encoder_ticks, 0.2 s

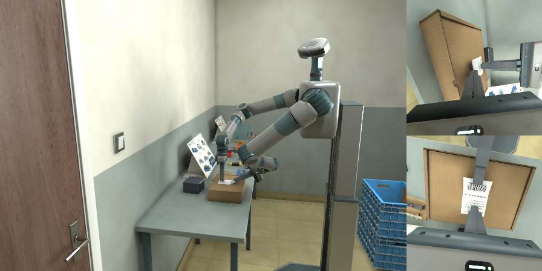R joints 74 24 -111 90 74 -64 73, 580 -109 95, 0 0 -100, 0 100 0, 0. L joints 51 -6 -124 94 -6 -104 32, 491 -112 95, 88 0 -47, 47 -1 88, 0. Torso joints 938. Base. Camera 299 1650 775, 22 -95 -21, -98 -22 -1
2893,2316,790,3070,2886,1320,2878,0,2633,1984,637,3113,1978,863,2414,0,938,0,0,2048

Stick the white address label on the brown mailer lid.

2883,2313,789,3059,2880,1327,2875,0,2634,1984,636,3114,1978,864,2414,0,938,0,0,2048
